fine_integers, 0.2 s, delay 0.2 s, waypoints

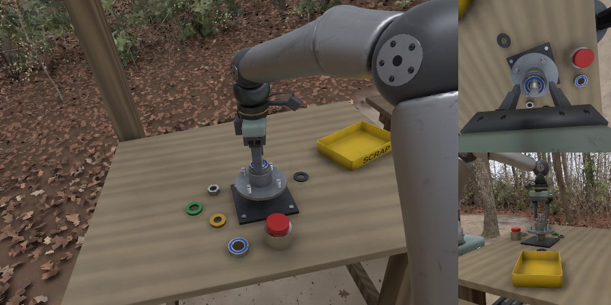R 569 97 133, 0 0 -100, -97 24 0, 60. Base. Camera -8 187 539, 84 -3 -54, -12 -98 -13
56885,9693,13283,19364,-24737,76,5980,0,0,0

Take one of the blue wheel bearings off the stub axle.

56744,9637,12494,19382,-24750,69,5981,3,-18,1
